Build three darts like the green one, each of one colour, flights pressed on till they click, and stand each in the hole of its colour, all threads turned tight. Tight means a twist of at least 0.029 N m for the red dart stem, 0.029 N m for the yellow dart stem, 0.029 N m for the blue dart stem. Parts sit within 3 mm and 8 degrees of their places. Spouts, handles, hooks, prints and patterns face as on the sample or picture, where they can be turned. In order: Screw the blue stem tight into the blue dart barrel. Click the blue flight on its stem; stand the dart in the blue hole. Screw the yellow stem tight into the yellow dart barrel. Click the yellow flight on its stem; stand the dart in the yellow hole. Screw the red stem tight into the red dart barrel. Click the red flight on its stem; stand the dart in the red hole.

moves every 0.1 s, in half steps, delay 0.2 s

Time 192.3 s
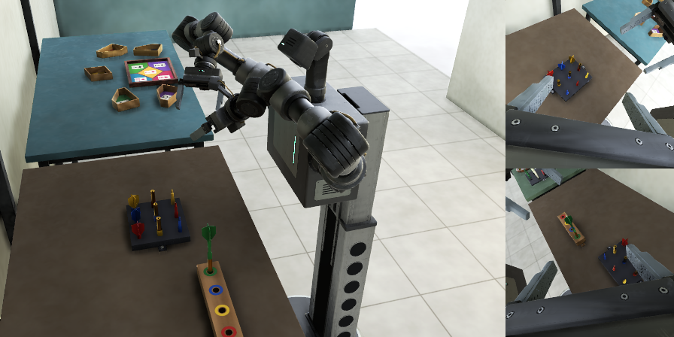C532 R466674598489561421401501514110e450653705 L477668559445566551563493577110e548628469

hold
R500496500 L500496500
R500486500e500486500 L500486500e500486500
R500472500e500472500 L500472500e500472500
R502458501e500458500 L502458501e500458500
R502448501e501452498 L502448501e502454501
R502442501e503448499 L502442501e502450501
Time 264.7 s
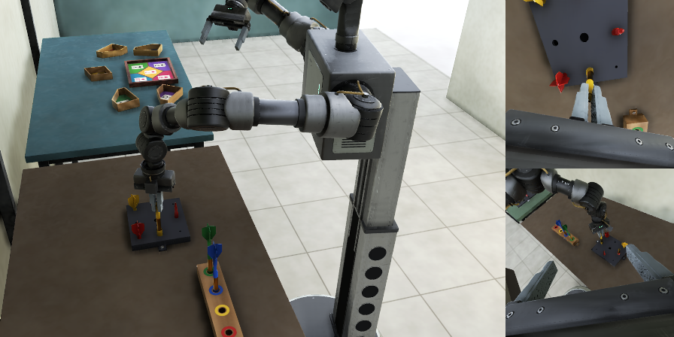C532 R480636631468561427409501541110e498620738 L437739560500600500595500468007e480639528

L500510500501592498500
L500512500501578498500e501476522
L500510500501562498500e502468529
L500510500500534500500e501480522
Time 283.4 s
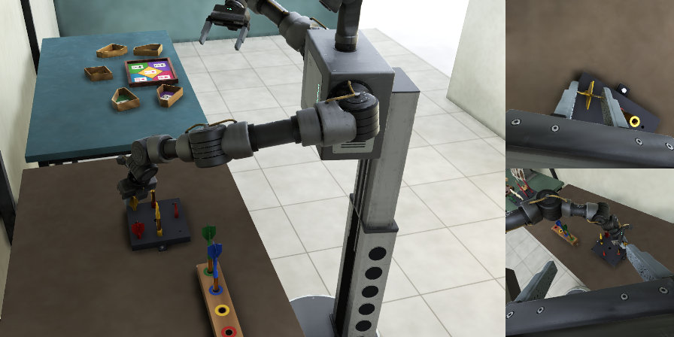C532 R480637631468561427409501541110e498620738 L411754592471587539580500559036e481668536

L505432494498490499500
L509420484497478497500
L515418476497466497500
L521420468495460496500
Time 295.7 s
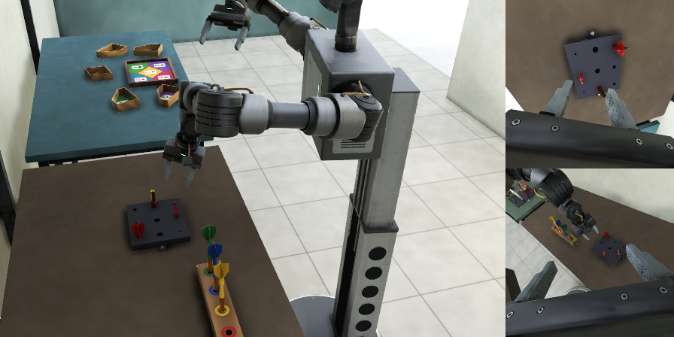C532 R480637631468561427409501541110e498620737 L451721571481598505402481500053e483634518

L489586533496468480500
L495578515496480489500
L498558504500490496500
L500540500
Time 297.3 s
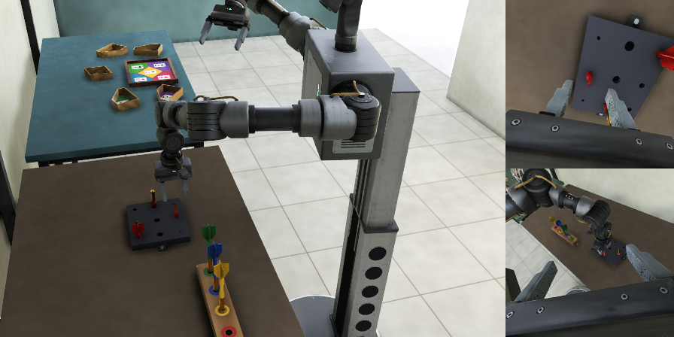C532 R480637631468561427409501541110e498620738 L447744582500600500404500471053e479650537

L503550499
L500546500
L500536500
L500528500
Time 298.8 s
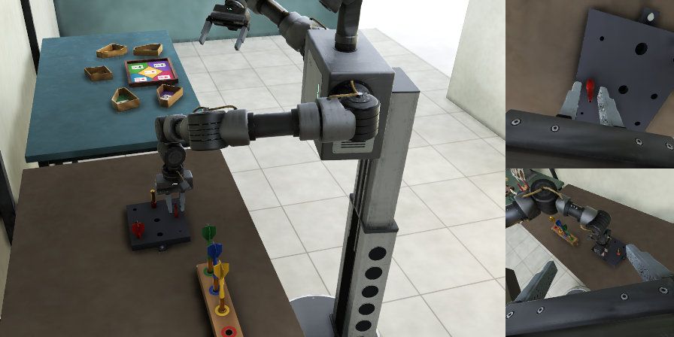C532 R480637631468561427409501541110e498620738 L447756582500600500404500471027e479659539

hold
hold
hold
hold
hold
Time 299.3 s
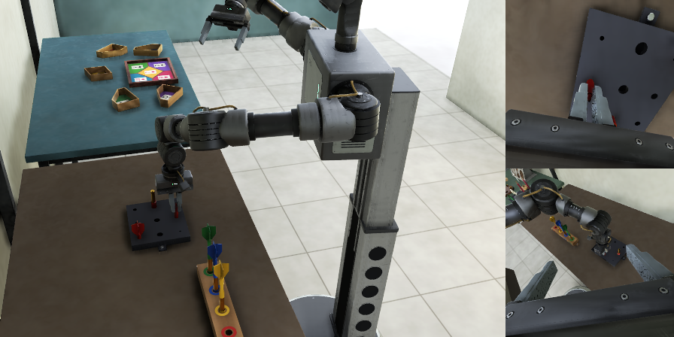C532 R480637631468561427409501541110e498620738 L447756582500600500404500471008e479659539

L501498498
L501482498499490502500
L498462499499476502500
L497444503500446500500
L492434507501416498500e500460500
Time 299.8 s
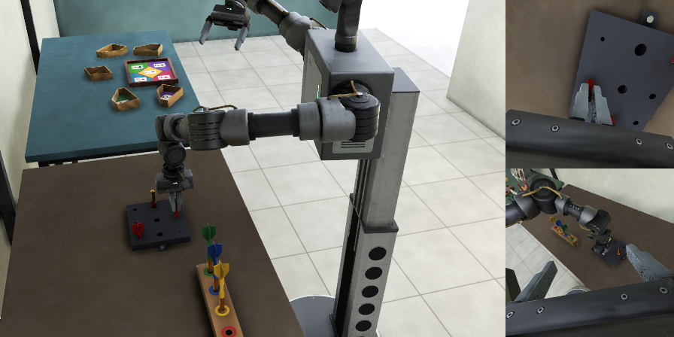C532 R480637631468561427409501541110e498620738 L447753582499600500406499465007e479657538

L479430512500392500500e496444518
L464428521500380500500e497436536
L453442531500374500500e500464557
L440452539500374500500e499488574
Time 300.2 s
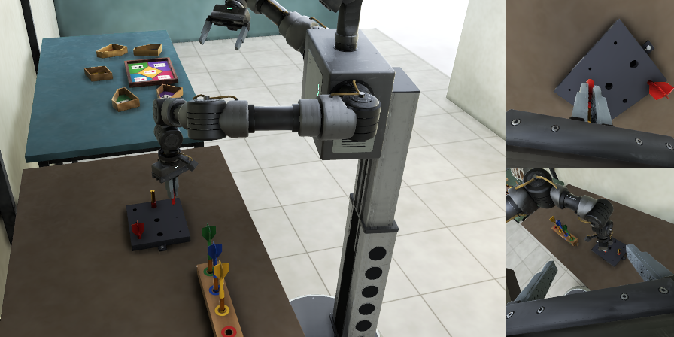C532 R480637631468561427409501541110e498620738 L443740584500600500448500415007e479648540

L437470541500380500500e505512595
L440482539500394500500e511522609
L453494531500426500500e518524610
L463496523500456500500e525524608
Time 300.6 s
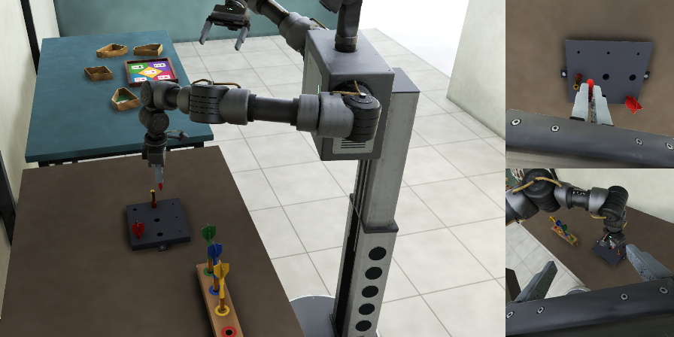C532 R480637631468561427409501541110e498620738 L433733591500600500517500401007e479647552

L476498513499480502500e519516573
Le511508534
hold
L499500497
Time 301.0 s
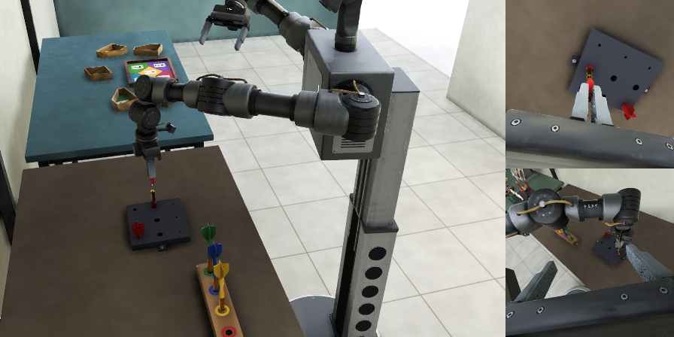C532 R480637632468561427409501541110e498620738 L427732596500600500545500411007e483651573

hold
hold
L500514500
L500526500e499508493
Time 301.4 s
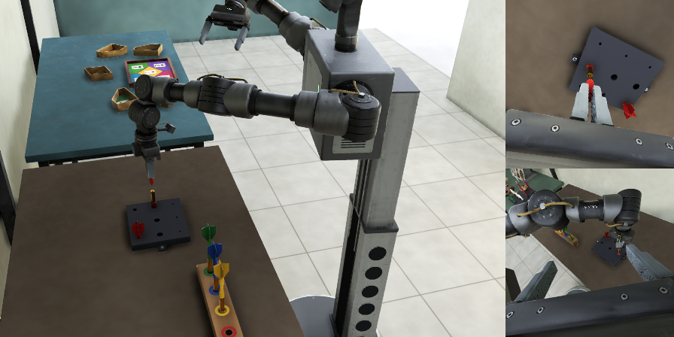C532 R480637631468561427409501541110e498620738 L427732595500600500545500411007e483652573

L500532500e499510493
L501526498e498510495
L500522500502500501500e502518501
L500518500502508501500
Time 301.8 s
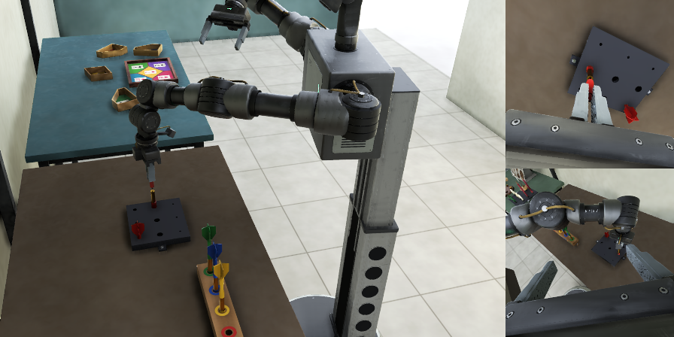C532 R480637631468561427409501541110e498620738 L427737596500600500545500410007e483654573

L500514500500550500500
L500512500500596500500
L500512500500626500500
L500512500500634500500
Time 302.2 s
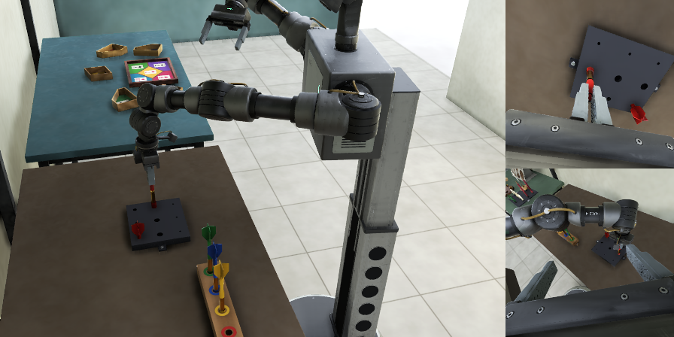C532 R480636631468561427409501541110e498620738 L427739596500600500526500403007e483655572

L500512500500636500500
L500512500501634498500e499494497
L500512500501636498500e501506503
L499512502500634500500e500510504
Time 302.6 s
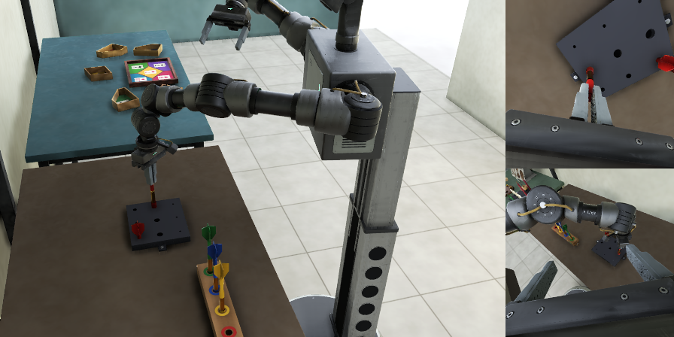C532 R480636631468561427409501541110e498620738 L427739596500600500433500426007e482649569

L500512500500634500500e501508503
L500512500500634500500e499508502
L500512500500634500500e500506500
L500512500500634500500e498504499
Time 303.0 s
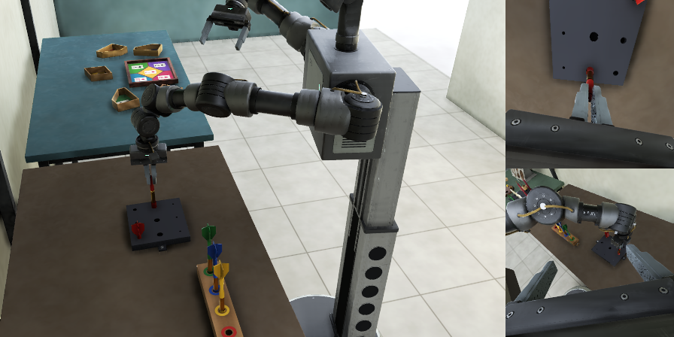C532 R480636631468561427409501541110e498620738 L427739596500600500400500506007e482649570

L500512500500636500500e498508499
L500512500500634500500e499508497
L500512500500634500500e500506496
L500512500501634498500e501506498
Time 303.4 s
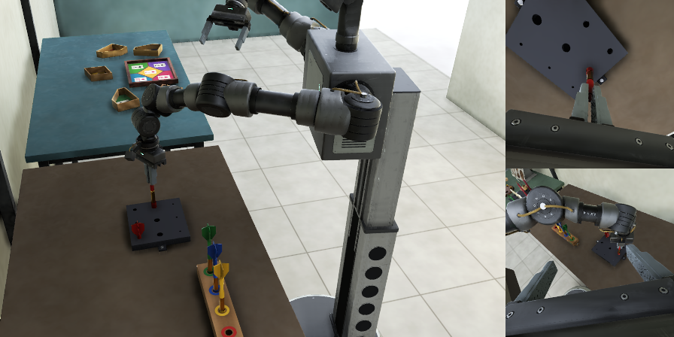C532 R480636631468561427409501541110e498620738 L427739596500600499434500575007e482649570

L500512500501634498500e501506498
L500512500501636498500e499506497
L500512500500634500500e498506495
L500512500500634500500e497510497
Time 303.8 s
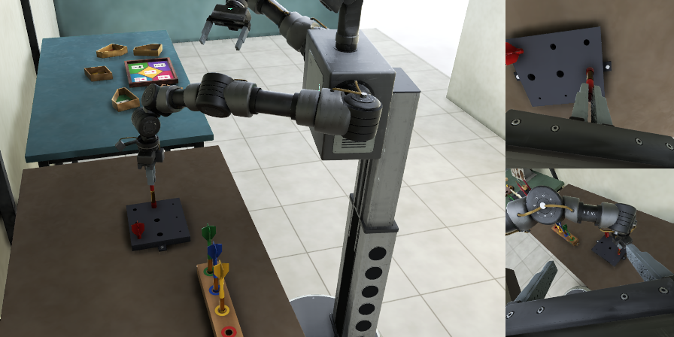C532 R480636631468561427409501541110e498620738 L427739595500600499528501596007e482649570

L500512500501634498500e501506498
L500512500501636498500e499506497
L500512500501634498500e501504498
L500512500501634498500e500504500
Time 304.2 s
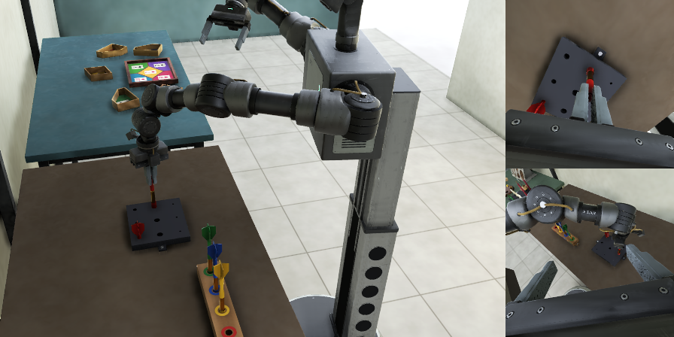C532 R480637631468561427409501541110e498620738 L427739595499600500593501538007e482649569

L500512500501636498500e501494498
L499512502500636500500e499486497
L500512500500634500500
L500512500500626500500
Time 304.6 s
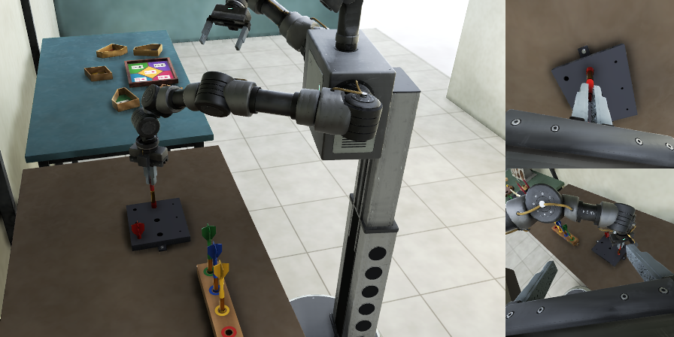C532 R480636631468561427409501541110e498620738 L427739595500600500588500452007e482647569

L500512500501584498500
hold
L500512500501510498500
L500512500500502500500
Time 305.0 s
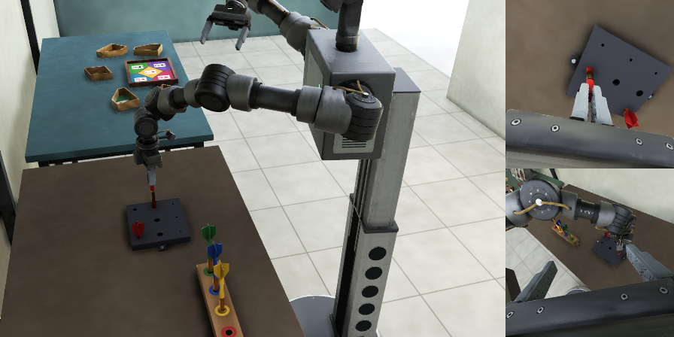C532 R480636631468561427409501541110e498620738 L427739595500600500545500411007e482644569

hold
hold
hold
L500506500500500500512
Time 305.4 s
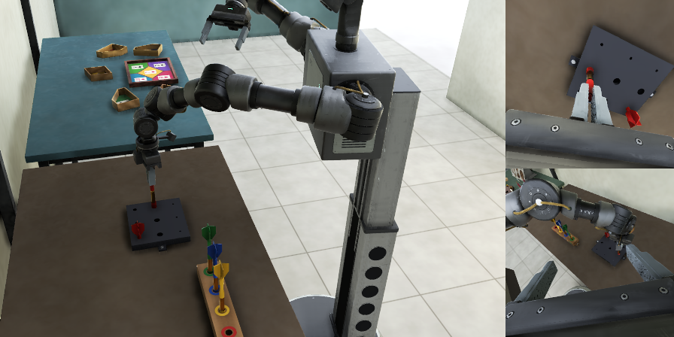C532 R480636631468561427409501541110e498620738 L427739595500600500545500411007e482643569

L502502501500492500500
L500500500500452500500
L500498500500406500500
L500498500500378500500
L503500499500370500500e502542505
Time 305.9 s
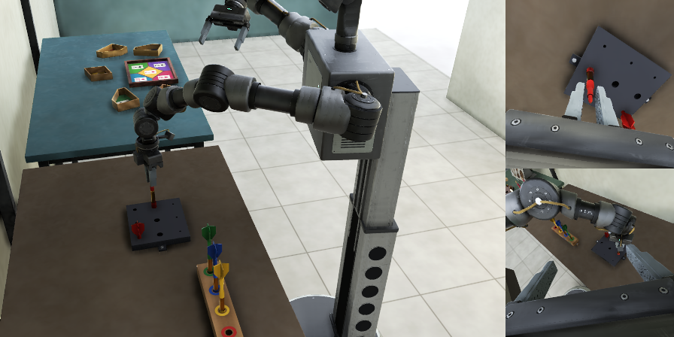C532 R480637631468561427409501541110e498620738 L427739596500600500561500421019e482643568

L500500500500370500500
L501500498501372498500
L500500500500374500500
L503500499500370500500e503518512
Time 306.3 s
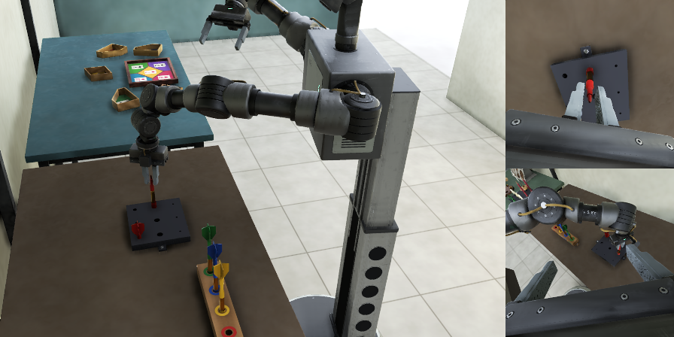C532 R480636631468561427409501541110e498620738 L427739596500600500600500496019e482650569

L503500499498372499500e503504508
L501500498500372500500e499502502
L500500500500372500500e499498497
L500500500500368500500e499496497
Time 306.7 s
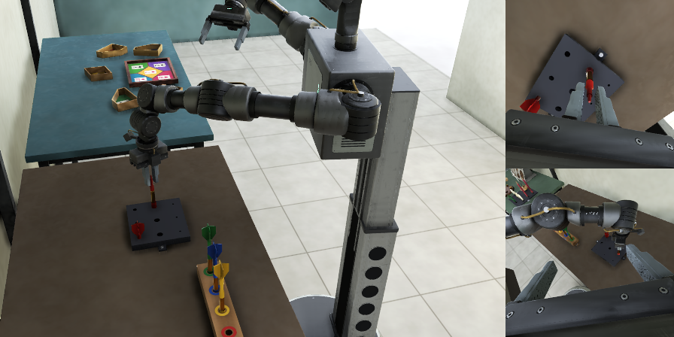C532 R480637631468561427409501541110e498620738 L427739596500600500560500580019e483654572

L500500500500372500500e501500498
L500500500500372500500e500500500
L500500500500370500500e500500500
L501500498500370500500e498500499
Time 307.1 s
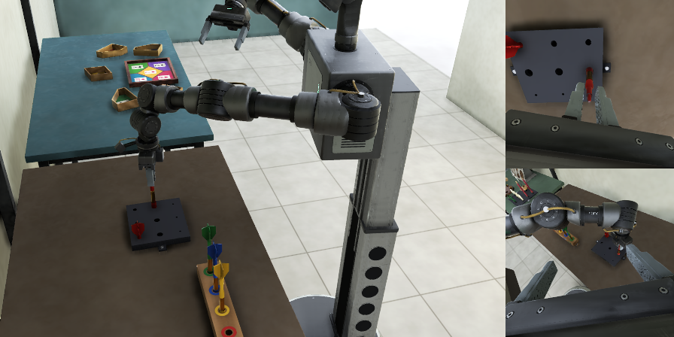C532 R480637631468561427409501541110e498620738 L427739596500600500477500597019e483654571

L502500501500370500500e500502500
L501500498500370500500e499500497
L500500500500370500500e500500500
L500500500500370500500e502500501
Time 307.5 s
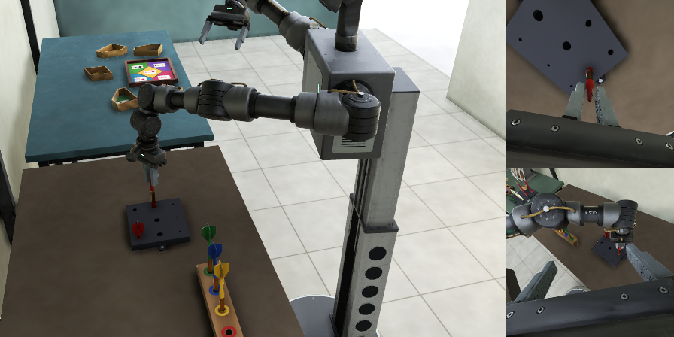C532 R480637631468561427409501541110e498620738 L427739596500600500410500544019e483654571

L500500500500372500500e500502504
L501500498500370500500e499502502
L501500498500370500500e500500500
L500500500500370500500e501496498
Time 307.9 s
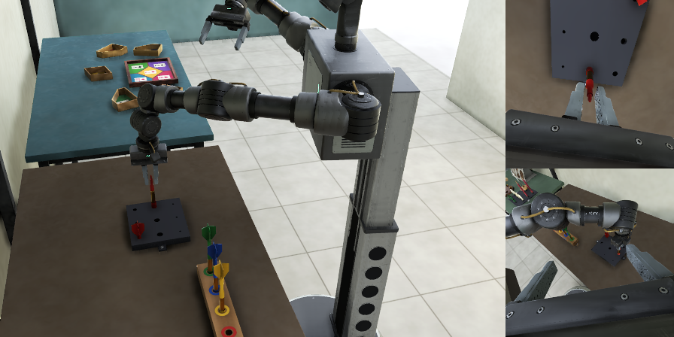C532 R480637631468561427409501541110e498620738 L427739596500600500408500460019e483654572

L500500500500370500500e500496500
L500500500500370500500e502502505
L500498500502368501500e500508504
L502500501500372500500e505510509
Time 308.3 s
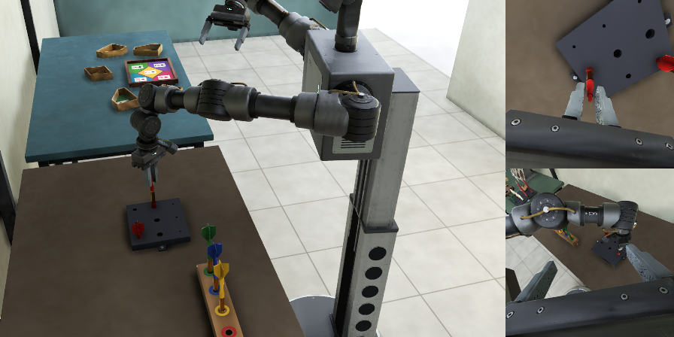C532 R480637631468561427409501541110e498620738 L427739596500600499462499408019e483654572

L501500498500376500500
L500500500500382500500
L502500501500418500500
L502500501500460500500
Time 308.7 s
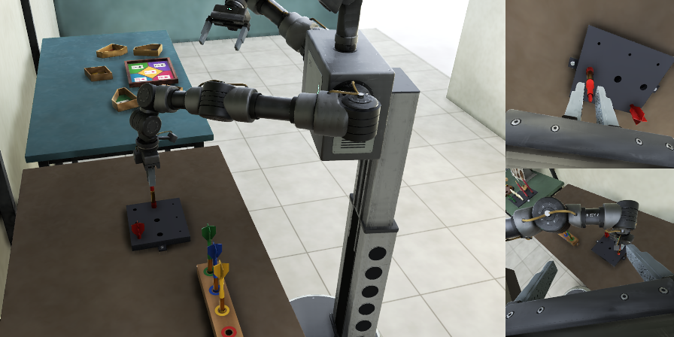C532 R480637631468561427409501541110e498620738 L427739595500600500554500416019e484657576

hold
hold
hold
hold
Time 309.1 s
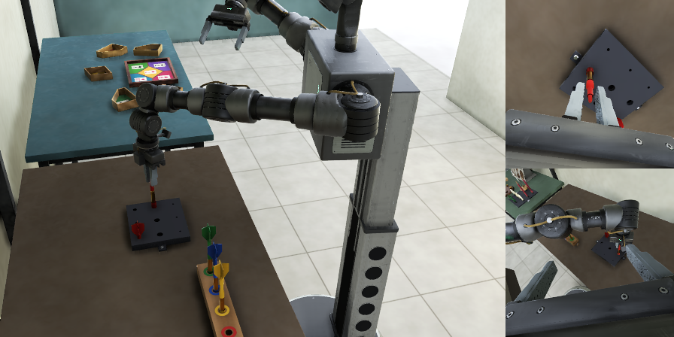C532 R480637631468561427409501541110e498620738 L427739596500600500568500427019e485659578

L500500500500502500481
hold
hold
hold
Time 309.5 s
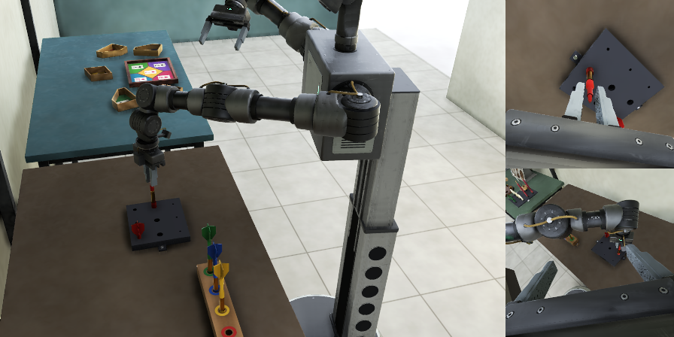C532 R480637631468561427409501541110e498620737 L427739596500600500567500426013e485659578

hold
L500504500500518500500
L500508500500544500500
L500510500500578500500
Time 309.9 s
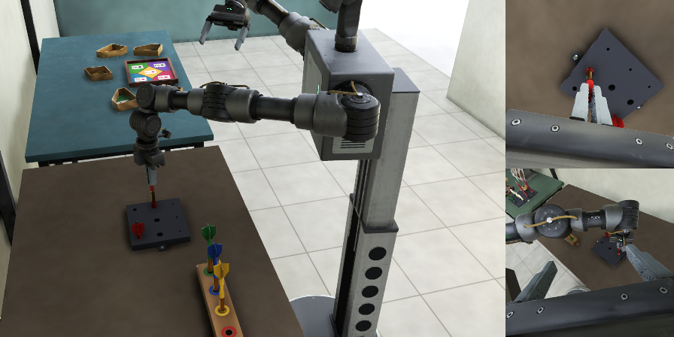C532 R480637631468561427409501541110e498620738 L427739596500600500567500426007e485659578

L500510500500604500500
L500510500501622498500
L498510499501628498500
L500510500501628498500
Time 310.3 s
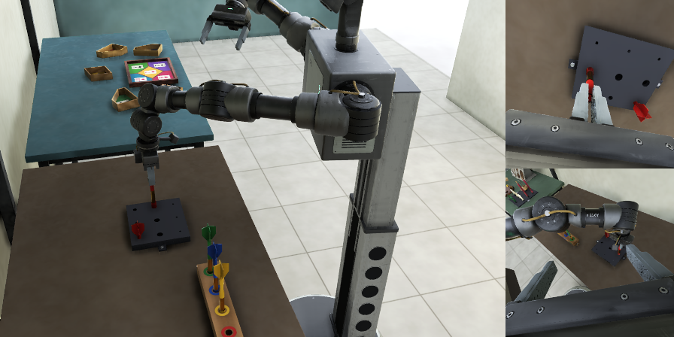C532 R480636631468561427409501541110e498620738 L427739596500600500508500400007e483654572

L500510500500628500500
L500510500500630500500e499490493
L500510500500628500500e499502497
L500510500500628500500e501508498
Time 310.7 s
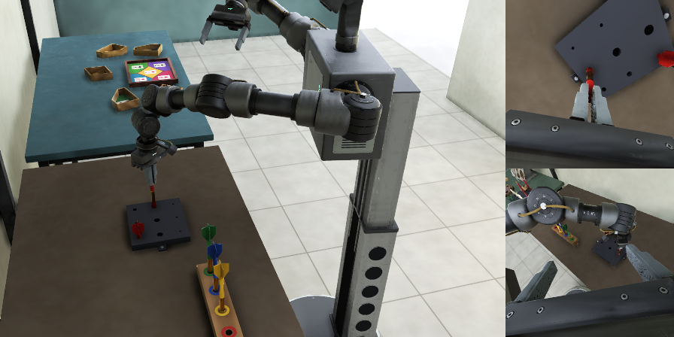C532 R480636631468561427409501541110e498620738 L427739595500600500430500429007e482649569

L500510500500626500500e501506498
L500510500500628500500e501506498
L499510502500628500500e499506502
L499510502500628500500e499506502
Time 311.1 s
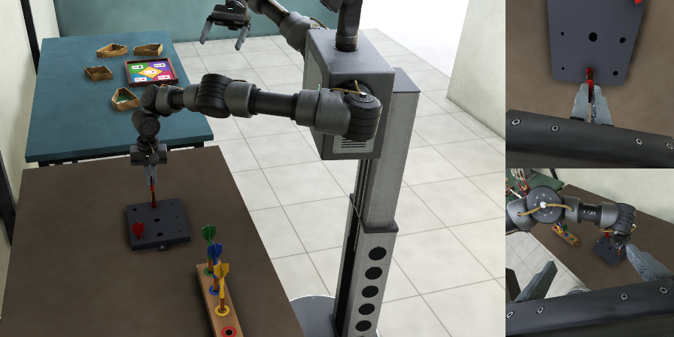C532 R480636631468561427409501541110e498620738 L427739595500600500400500495007e482650569

L499510502500630500500e502506501
L500510500500628500500e499504497
L500510500500628500500e499504497
L500510500500628500500e499504497
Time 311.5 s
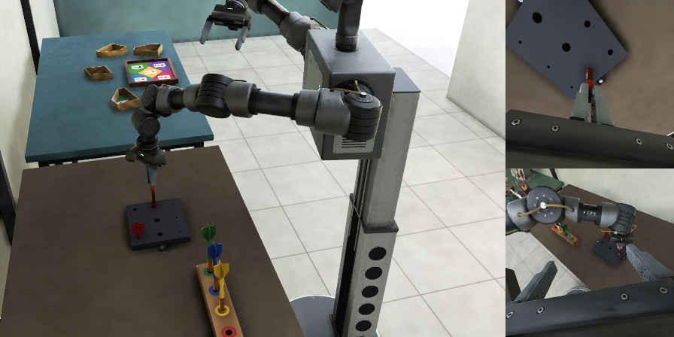C532 R480636631468561427409501541110e498620738 L427740595500600500431500572007e482650569

L499510502500628500500e502506501
L499510502500628500500e502506501
L499510502500628500500e502506501
L500510500500630500500e501508498
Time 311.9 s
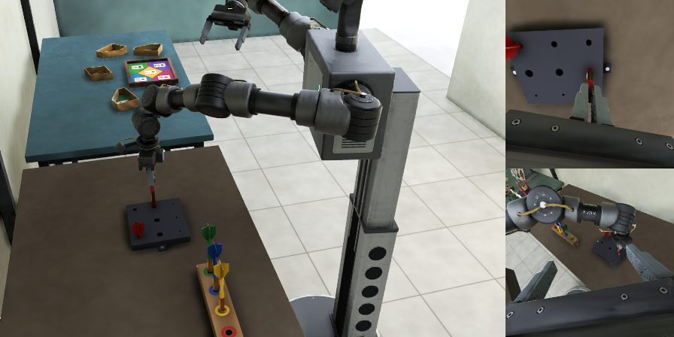C532 R480636631468561427409501541110e498620738 L427740595500600500519500598007e482649569

L500510500501628498500e499506502
L500510500501628498500e502506501
L500510500500628500500e501504498
L502510501500628500500e500506500
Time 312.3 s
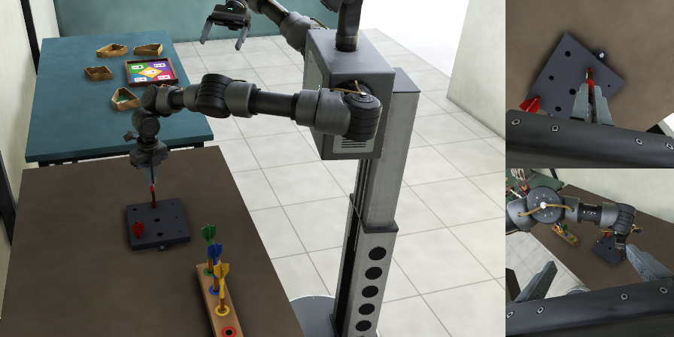C532 R480637631468561427409501541110e498620738 L427740595500600500587500550007e482649569

L502510501500628500500e501504498
L499510502500628500500e498494499
L499510502500630500500e497478497
L500510500501628498500e498474499
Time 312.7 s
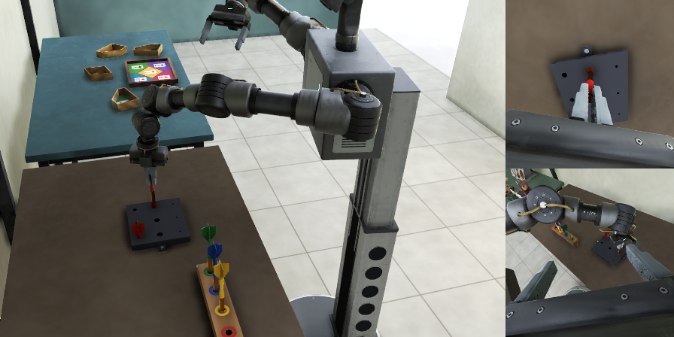C532 R480636631468561427409501541110e498620738 L427740595499600500595501467007e482649569

L500510500501624498500e502486501
L500510500500590500500e501498498
L500510500500544500500e498500499
Le500502500
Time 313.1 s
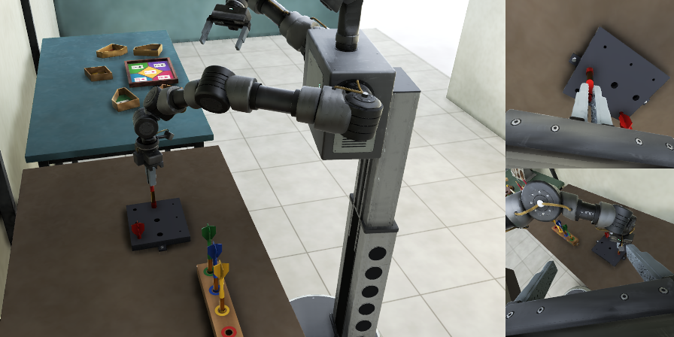C532 R480637631468561427409501541110e498620738 L427740596500600500544500410007e482645569

hold
hold
L500504500500502500512
L500500500500492500500
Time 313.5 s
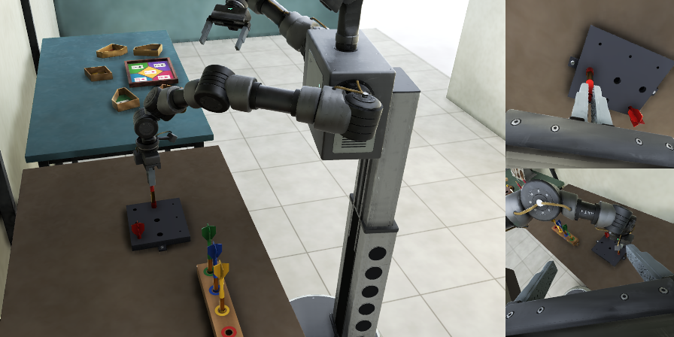C532 R480636631468561427409501541110e498620738 L427740595500600500540500408007e482644569

L499500502500452500500
L499498502500406500500
L502498501500376500500
L501498498500370500500
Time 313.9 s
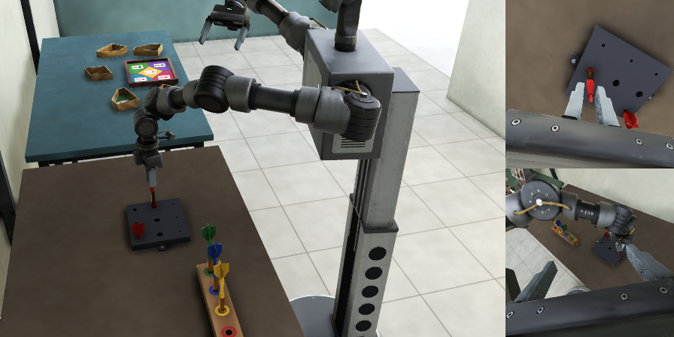C532 R480637631468561427409501541110e498620738 L426740596500600500557500418019e482644569

L501500498500370500500
L500502500500370500500e506538516
L500502500500368500500
L503502499500370500500e503522512
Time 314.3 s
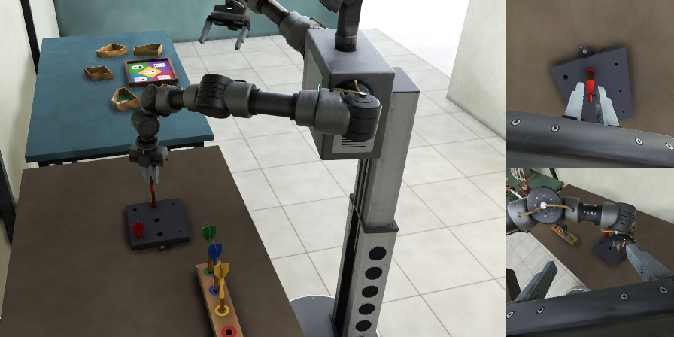C532 R480636631468561427409501541110e498620738 L427739596500600500600500490019e482650569

L501498498500372500500e500504500
L501498498500372500500e498500499
L500500500500370500500e500500500
L500500500500370500500e499500502
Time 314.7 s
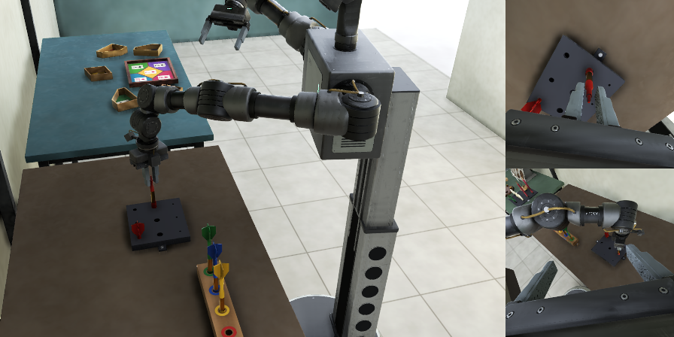C532 R480637631468561427409501541110e498619738 L427740596500600500571500571019e483654572

L500500500500368500500e499502502
L500500500500370500500e499500502
L500500500500370500500e498498499
L500500500500370500500e498498499
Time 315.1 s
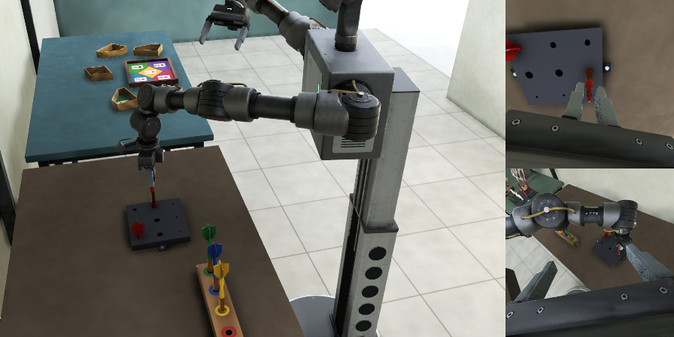C532 R480637631468561427409501541110e498620738 L427740595500600500490500599019e483655572

L501500498500370500500e497500501
L501500498500368500500e499502502
L500500500500370500500e501500503
L502500501501370498500e501502503
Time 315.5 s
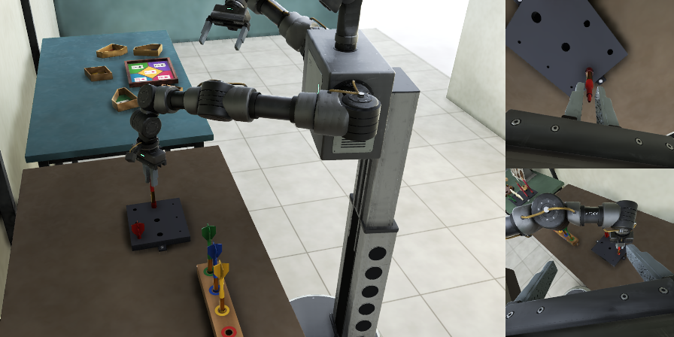C532 R480636631468561427409501541110e498620738 L427740596500600500417500555019e483655572

L500498500501370498500e502498501
L500498500500368500500e500498500
L500500500500368500500e501500498
L502500501500368500500e500500500
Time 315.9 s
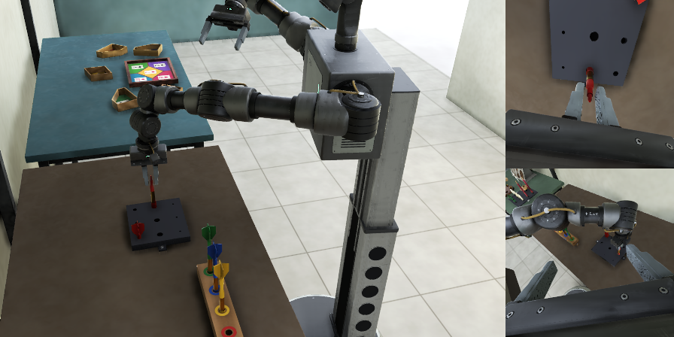C532 R480637631468561427409501541110e498620738 L427740596500600500408500461019e483654572

L501500498500370500500e500502500
L501500498500370500500e498500499
L500500500500370500500e503504503
L500500500500370500500e504510511
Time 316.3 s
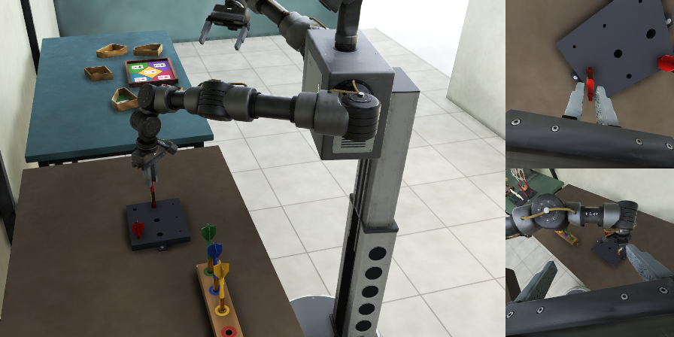C532 R480637631468561427409501541110e498620738 L427740596500600500472500404019e483655572

L500500500500372500500e508518521
L500500500500378500500
L502500501500418500500
L502500501500462500500
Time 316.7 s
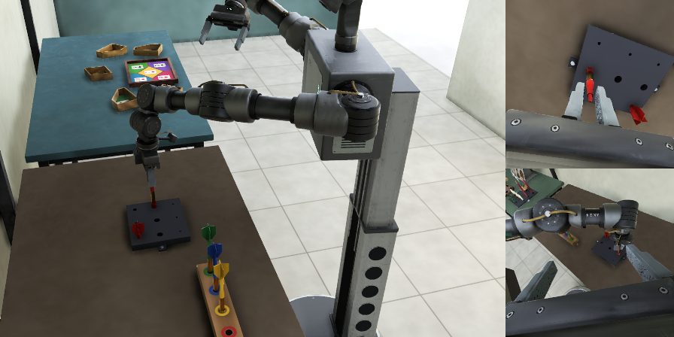C532 R480636631468561427409501541110e498620738 L427740595500600500554500416019e484658576

hold
hold
hold
hold
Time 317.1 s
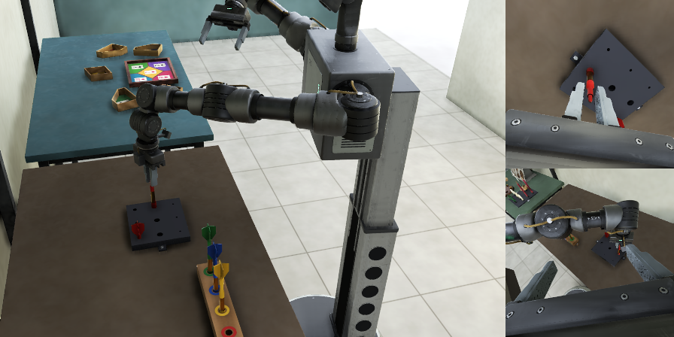C532 R480637631468561427409501541110e498620738 L427740596500600500568500426019e485659578

L500500500500500500481
hold
hold
hold
hold
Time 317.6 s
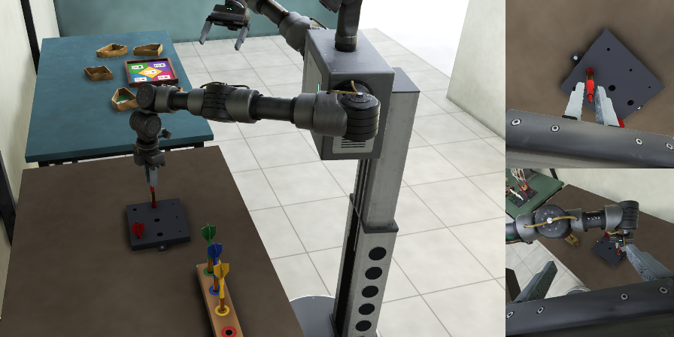C532 R480637631468561427409501541110e498620738 L427740596500600500568500426013e485659578

hold
L500502500500510500500
L500506500500532500500e494490480
L500510500500564500500
L501510498500594500500
